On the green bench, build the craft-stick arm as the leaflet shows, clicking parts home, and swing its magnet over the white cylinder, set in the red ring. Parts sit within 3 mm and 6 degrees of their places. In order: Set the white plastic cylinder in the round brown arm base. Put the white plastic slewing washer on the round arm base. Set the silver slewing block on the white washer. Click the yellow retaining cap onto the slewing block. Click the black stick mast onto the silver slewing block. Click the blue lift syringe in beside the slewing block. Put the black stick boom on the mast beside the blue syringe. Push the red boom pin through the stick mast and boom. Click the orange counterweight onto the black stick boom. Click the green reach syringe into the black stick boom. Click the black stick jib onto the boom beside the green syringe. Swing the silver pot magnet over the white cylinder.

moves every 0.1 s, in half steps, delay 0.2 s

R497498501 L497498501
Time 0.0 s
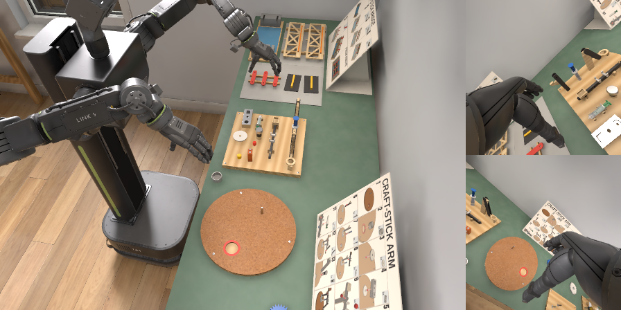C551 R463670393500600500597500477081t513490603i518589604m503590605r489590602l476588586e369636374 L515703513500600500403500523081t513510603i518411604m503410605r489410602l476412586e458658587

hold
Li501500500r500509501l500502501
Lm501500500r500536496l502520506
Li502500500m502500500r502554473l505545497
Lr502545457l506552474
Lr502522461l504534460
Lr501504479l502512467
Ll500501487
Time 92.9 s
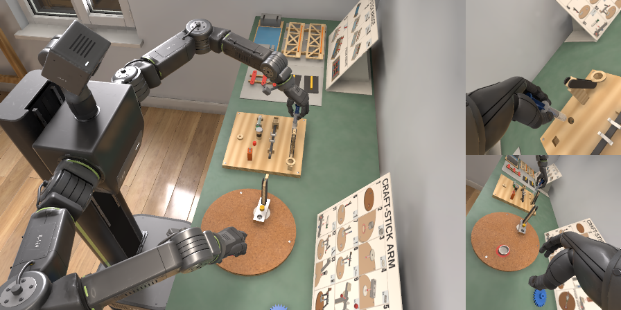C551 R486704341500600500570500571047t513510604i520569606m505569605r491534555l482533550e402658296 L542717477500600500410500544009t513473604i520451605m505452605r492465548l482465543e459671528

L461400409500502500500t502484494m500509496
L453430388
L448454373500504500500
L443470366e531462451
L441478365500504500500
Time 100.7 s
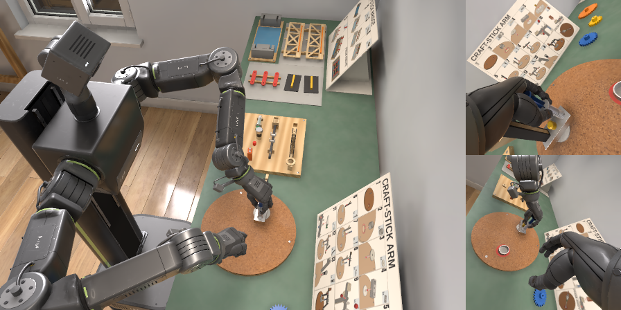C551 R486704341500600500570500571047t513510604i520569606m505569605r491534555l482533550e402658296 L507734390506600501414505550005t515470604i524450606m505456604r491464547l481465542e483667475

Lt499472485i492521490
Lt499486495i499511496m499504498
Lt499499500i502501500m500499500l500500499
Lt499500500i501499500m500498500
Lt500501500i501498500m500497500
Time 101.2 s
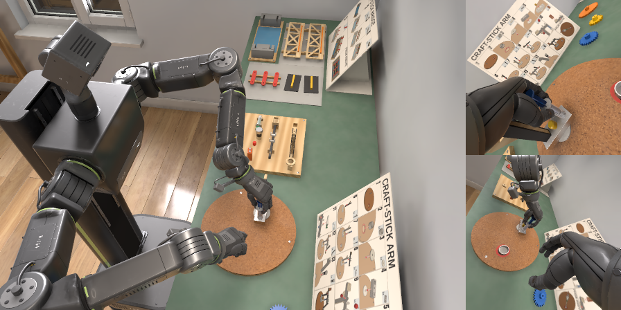C551 R486704341500600500570500571047t513510604i520569606m505569605r491534555l482533550e402658296 L507734391506600501414505550007t517472604i523449606m506456604r491464547l481465543e483667475

L498498499t499501499i501498499m500497500
Lt499502499i500496499m500495500
Lt498509500i498492500m500485501r500501504l500500501
Lt497515500i499489500m499479501r500501503l501501503
Lt497511501i498492500r501502506l501502506
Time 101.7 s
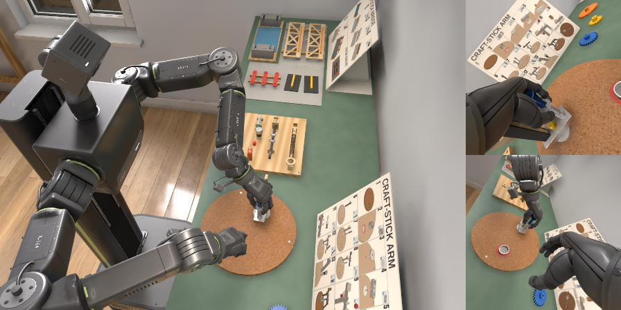C551 R486704341500600500570500571047t513510604i520569606m505569605r491534555l482533550e402658295 L507734390506600500414505551014t516475604i524445605m506452604r491464547l481465542e483667474

Lt498504500i497496499m499494500r500501503l501501503
Li497499500m500501500r500500502l501501504
Lr500500502l501501503
L499490502
L499478502
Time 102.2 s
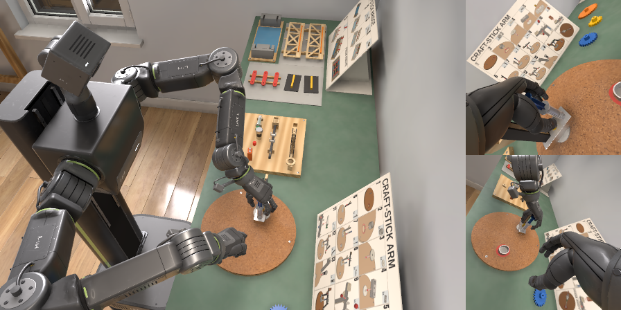C551 R486704341500600500570500571047t513510604i520569606m505569605r491534555l482533550e402658295 L507734390506600500414505551037t513485604i520436605m505435605r491466552l482466547e483667474

L498460503r500500502l500500501
L498446503
L498430503
L499420502e490456506
L500410504e487450511
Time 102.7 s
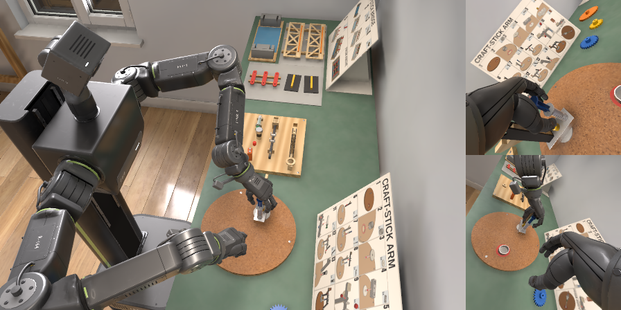C551 R486704341500600500570500571047t513510604i520569606m505569605r491534555l482533550e402658296 L507728390506600500414505551036t513485604i520436605m505436605r492466555l482467550e482664476

L500404512e485450517
L505408538499496502500e483456541
L512420570495492504500e480466569
L517452604492488505500e477486601
L521488624491486507500e475508616
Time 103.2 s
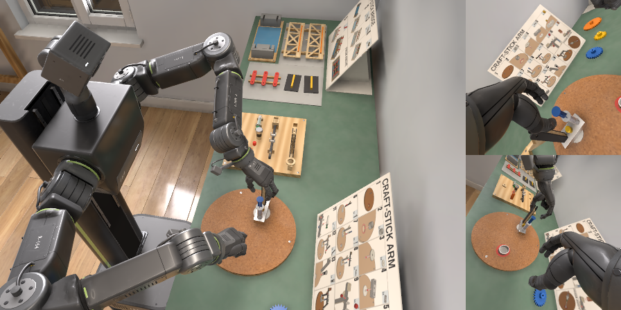C551 R486704341500600500570500571047t513510604i520569606m505569605r491534555l482533550e402658296 L508712393506600500413505550036t513485604i520436605m505436605r492466556l482467550e479655481

L524520635491484507500e472526621
L525538638491484507500
L525548638491482507500
L524550640491482507500
L524550640491484507500
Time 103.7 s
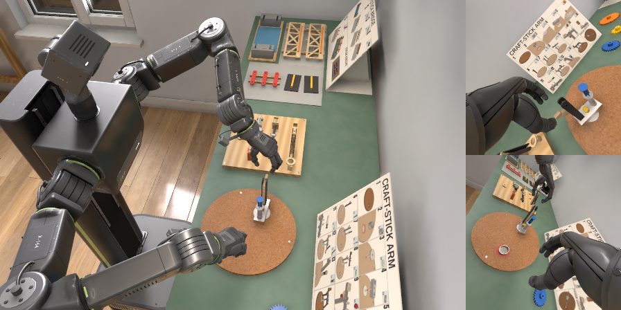C551 R486704341500600500570500571047t513510604i520569606m505569605r491534555l482533550e402658295 L512711416503600494409505541036t513485604i520436605m505436605r492466556l482467550e473659504

L524550640493484508500e439544601
L522550639493484508500e436542592
L523550637492482505500e432536583
L522550634492484505500
L524550628492484505500
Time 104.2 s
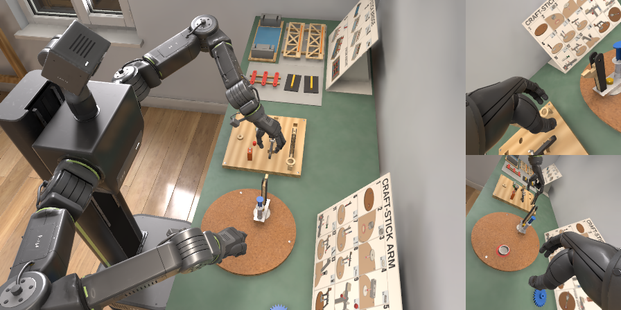C551 R486704341500600500570500571047t513510604i520569606m505569605r491534555l482533550e402658295 L517721442499599489405502531036t513485604i520436605m505436605r492466556l482467550e462668524

L519548616492486505500
L517548601494488506500
L513548580495490504500
L510548557
L505538535
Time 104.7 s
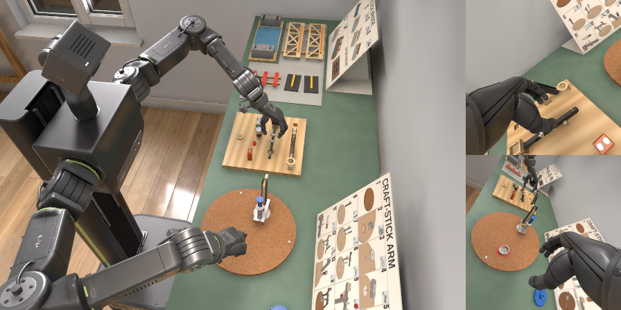C551 R486704341500600500570500571047t513510604i520569606m505569605r491534555l482533550e402658296 L521730465497599483402500521036t513485604i520436605m505436605r492466556l482467550e451674534

L501522517500496500500
hold
hold
L497500501
hold
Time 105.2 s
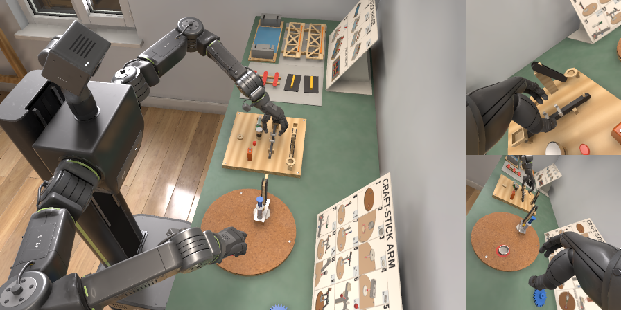C551 R486704341500600500570500571047t513510604i520569606m505569605r491534555l482533550e402658296 L522736471496598482402500518036t513485604i520436605m505436605r492466556l482467550e449676536

hold
hold
hold
L498498499
L499498497
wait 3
L497506501t500497500i500503500m500503500
L498514499500502500500t500491499i500505499m500504499r500500499l500500499
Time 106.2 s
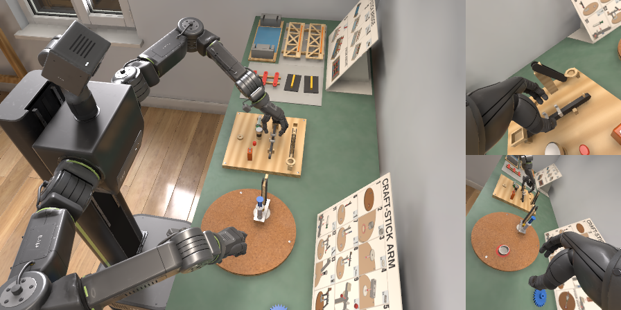C551 R486704341500600500570500571047t513510604i520569606m505569605r491534555l482533550e402658296 L522736470496598482402500518036t513485604i520436605m505436605r492466556l482467550e449676535

L498520499t500499500i500502500m500501500r500501500l501500500
L498524499t500493499i500504499m500503499r500500499
L498532499501502498500t501482495i499510498m500509498r500500498l500500498
L497540501t500497500i500502500m500501500r500499500l499500500e512506491
L499542502t500506501i500497501m500498501r500500501l500500501
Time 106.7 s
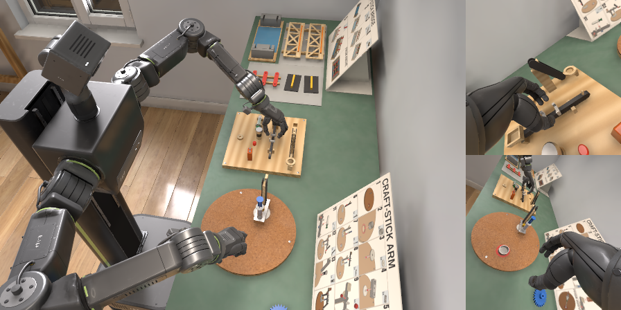C551 R486704341500600500570500571047t513510604i520569606m505569605r491534555l482533550e402658296 L522740470496598483402500519021t513476603i520443604m505442604r492466555l482467550e450677535

L499538502m500495502
L497528501
hold
hold
L498500499
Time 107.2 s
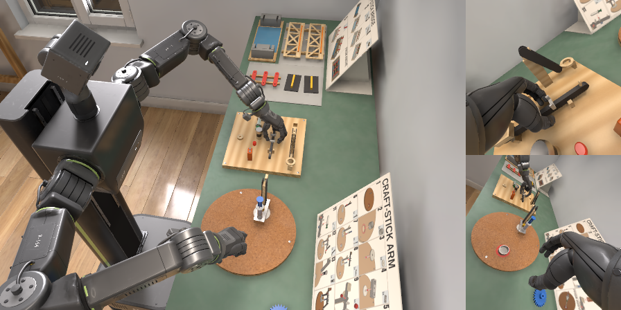C551 R486704341500600500570500571047t513510604i520569606m505569605r491534555l482533550e402657295 L523747470497598483402500520029t513481604i520440605m505440605r492466556l482467550e452678534

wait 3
Lt500498501i500503500m500503500
Lt500496501i500505500m500505500
Li500505500m500505500
Lt500495500i500505500m500505500
Lt500495500i500505500m500505500
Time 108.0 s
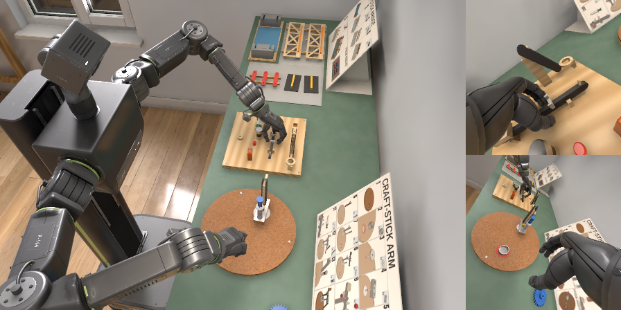C551 R486704341500600500570500571047t513510604i520569606m505569605r491534555l482533550e402657295 L523747470497598483402500520024t513479605i520443605m505443605r492466556l482467550e452678534

Lt500495500i500505500m500505500
Lt500495500i500505500m500505500
Lt500494500i500506500m500505500
Lt499494500i500506500m500506500
Li500506500m500506500
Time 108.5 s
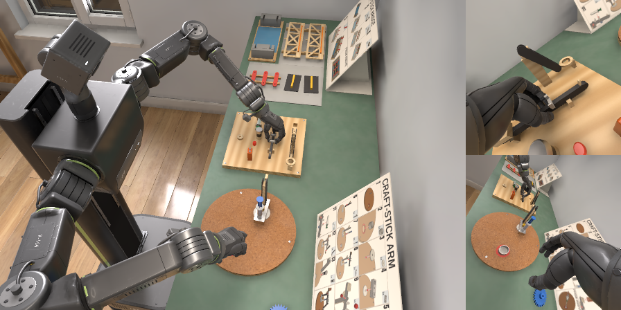C551 R486704341500600500570500571047t513510604i520569606m505569605r491534555l482533550e402657295 L523747470497598483402500520010t513472605i520450606m505450605r492466556l482467550e452678534

Lt500499499i500501499
Lt501490497i499505498m499503498r500500499l500500499
Lt502483494i498507497m499505496r500500498l500500498
Lt502478491i498509496m499507495r500500497
Ll501500498
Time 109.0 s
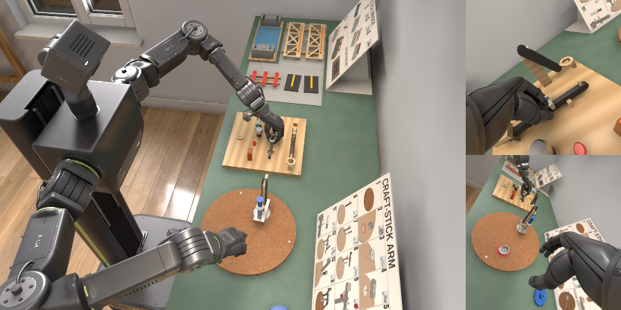C551 R486704341500600500570500571047t513510604i520569606m505569605r491534555l482533550e402657296 L523747470497598483402500520004t513471605i520454606m505454606r492466555l482467550e452678534

Lt502480492i498510496m500509496r500500498l501500498
Lr500500498
Lr500500498l500500498
L497490501
L497480501r500500498l500500498
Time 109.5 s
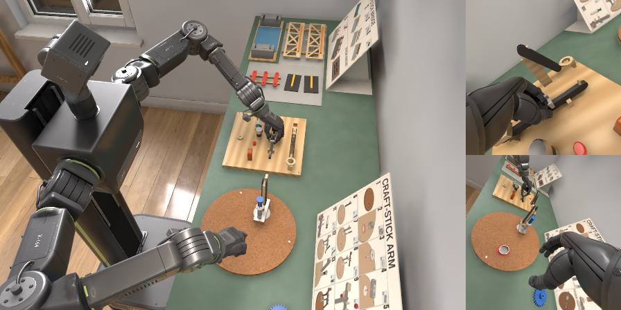C551 R486704341500600500570500571047t513510604i520569606m505569605r491534555l482533550e402657296 L522747470497598483402500520003t513469605i520454606m506454605r492466552l483467547e452678534

L497466501
L497458498
L489448484m498509495r500499498l500499498
L476440462
L459434436500502500500
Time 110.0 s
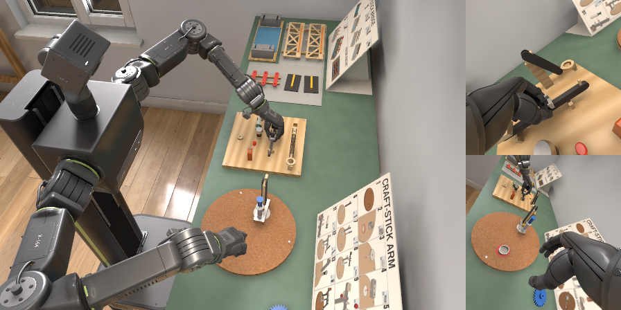C551 R486704341500600500570500571047t513510604i520569606m505569605r491534555l482533550e402657295 L522742470497598483402500519003t513469605i520454606m507454606r492467550l482467545e451677535

L445432413e523476481
L437434399500504500500r499499499l500499499e534470471
L433436390e542466465
L434438388499504502500e550460451
L439436384499506502500e558458439
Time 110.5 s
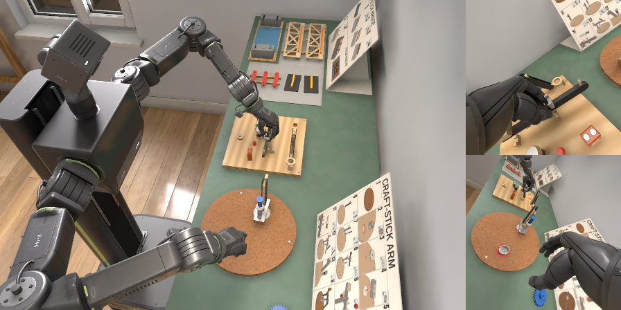C551 R486704341500600500570500571047t513510604i520569606m505569605r491534555l482533550e402657296 L514730456497598483402500521003t513469605i520454606m505454605r492465548l482466543e454672532

L451434380
L463434375500506500500
L478436373
L491436371500504500500
L505438370500504500500e558450383
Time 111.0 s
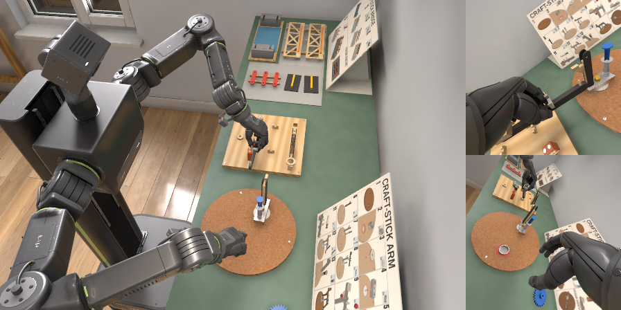C551 R486704341500600500570500571047t513510604i520569606m505569605r491534555l482533550e402658296 L505718433496598483403500523003t513469605i520454606m505454605r491465547l482465543e466664518

L514438371500504500500e550454381
L518444376498504499500e540460382
L519456383498504499500e534472385
L518480396498504499500e527488400
L514504415e524502414
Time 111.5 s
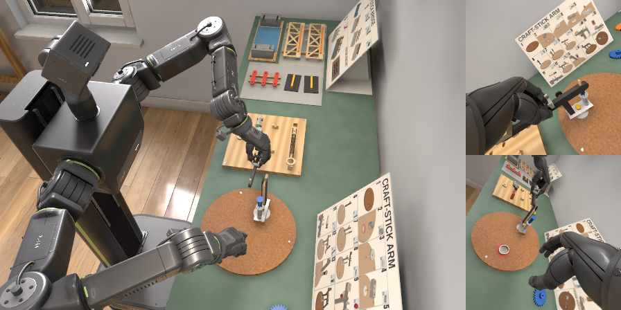C551 R486704341500600500570500571047t513510604i520569606m505569605r491534555l482533550e402658296 L507707409495599484403499526003t513469605i520454606m505454605r491465547l482465543e476656495

L509528442498502499500e519516441
L505538468e514522464
L503532488e509520485
L499520497e505512491
hold
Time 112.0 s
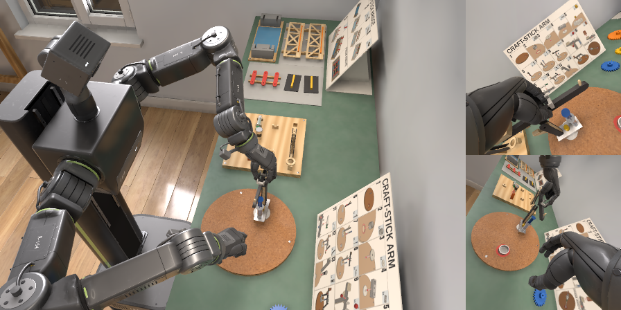C551 R486704341500600500570500571047t513510604i520569606m505569605r491534555l482533550e402658296 L509709395495599484404499527003t513469605i520454606m505454605r491465547l482465543e480657484

hold
hold
hold
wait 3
L500498504
hold
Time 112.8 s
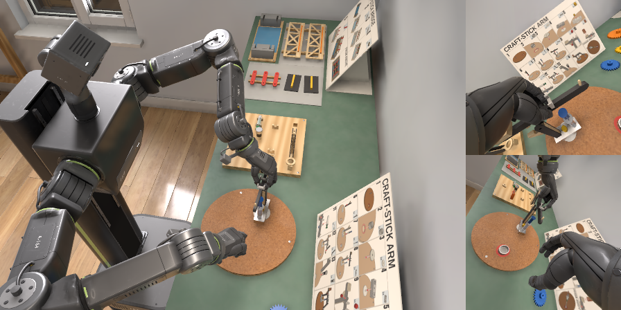C551 R486704341500600500570500571047t513510604i520569606m505569605r491534555l482533550e402658295 L509711394495598483404500527003t513469605i520454606m505454605r491465547l482465543e480658484

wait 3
L498500503498498499500
L498500503497496498500
L497504505498494496500
L498508503
L498510503
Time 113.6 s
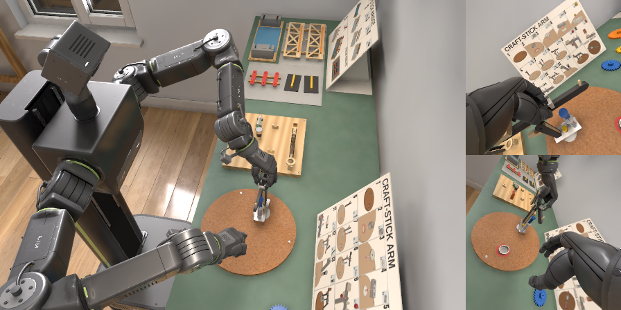C551 R486704341500600500570500571047t513510604i520569606m505569605r491534555l482533550e402658295 L509711394496598482404501526003t513469605i520454606m505454605r491465547l482465543e480658484

L499512502
L499512502
L498514503
L498514503
L498514503
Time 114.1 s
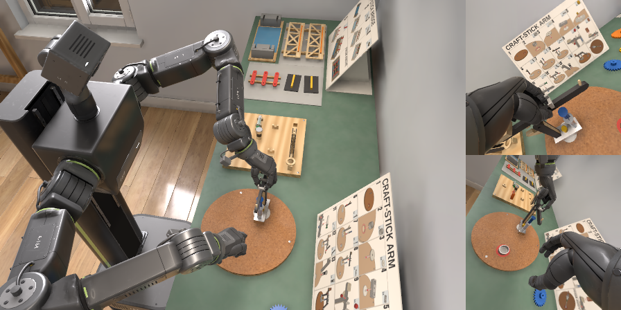C551 R486704341500600500570500571047t513510604i520569606m505569605r491534555l482533550e402658295 L509713395497598482403502525003t513469605i520454606m505454605r491465547l482465543e480659484

L499514502
L499514502i497511495r500499500
L499514502
L498514503
L498514503
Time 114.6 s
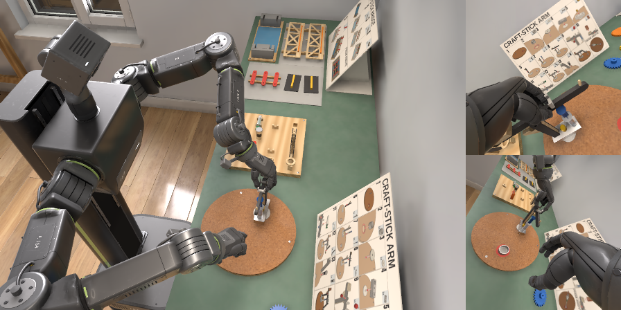C551 R486704341500600500570500571047t513510604i520569606m505569605r491534555l482533550e402658295 L509716395497598482403502525003t513469605i520454605m505454605r491464547l482465543e481661484

L498512503
L499510502
hold
hold
L496500502
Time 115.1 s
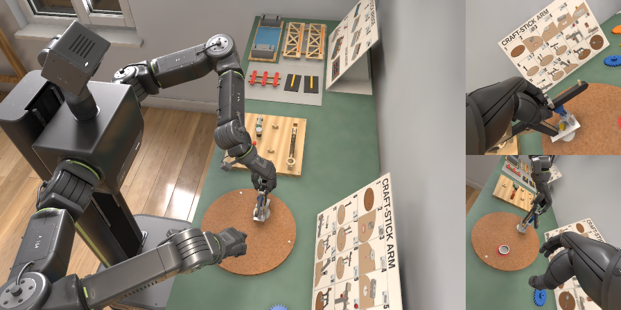C551 R486704341500600500570500571047t513510604i520569606m505569605r491534555l482533550e402658295 L509719395497598482403502525003t513469605i520454605m505454605r491464547l482465542e481662483

hold
hold
hold
Lt502485495i499508497m500507497
Lt500495499i500503499m500502499
Lt500501500i500499500m500499500
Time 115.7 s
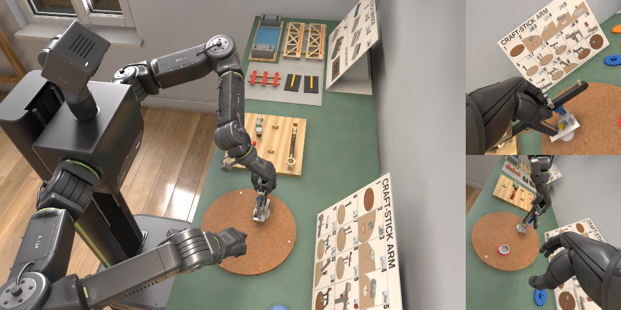C551 R486704341500600500570500571047t513510604i520569606m505569605r491534555l482533550e402658295 L509719395497598482403502525003t513469605i520454605m505454605r491464547l482465542e481662483

Lt500501500i499498500
Lt500501500i500498500m500498500
Lt500502500i500498500m500498500
Lt500505500i500494500m500494500r500501501l500500501
Lt500510499i500489500m500489500r500501504l501502502
